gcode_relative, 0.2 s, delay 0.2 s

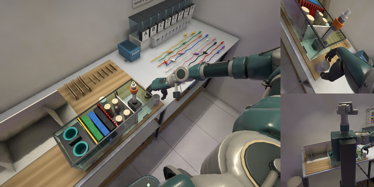R 451 -318 82, 0 0 -100, 70 71 0, 52, tips 15 13 125, 24 80 126, 7 80 125, -10 40 66, -21 39 60. Base. Head -28 54. Camera 117 -40 710, 51 -27 -82, -47 -88 0

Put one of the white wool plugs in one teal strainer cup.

G91 G1 X0.0 Y0.0 Z0.0 A0.0 B0.0 C0.0 S43.5
M100 (thumb) -0.1 5.2 0.0
M100 (index) 0.0 -5.0 0.0
M100 (middle) 0.0 -5.2 0.0
